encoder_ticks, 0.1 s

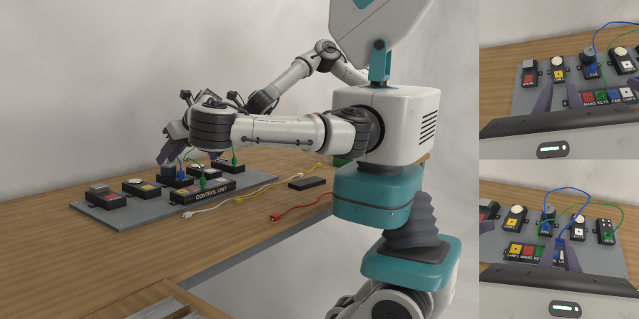R joints 124 -9 -121 89 -100 65 108, 563 61 143, 70 -8 -71, -11 -99 0, 21. L joints 99 59 -94 111 -119 63 55, 603 249 152, 69 -8 -72, -11 -99 0, 31. Torso joints 278. Base. Camera -283 1124 474, 56 -79 -25, -81 -58 3
3458,1947,670,3059,908,2791,3272,21,3172,2715,979,3315,693,2760,2671,31,278,0,0,2048

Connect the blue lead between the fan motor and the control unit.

3445,1922,674,3027,910,2794,3268,0,3177,2749,986,3319,714,2757,2635,31,278,0,0,2048
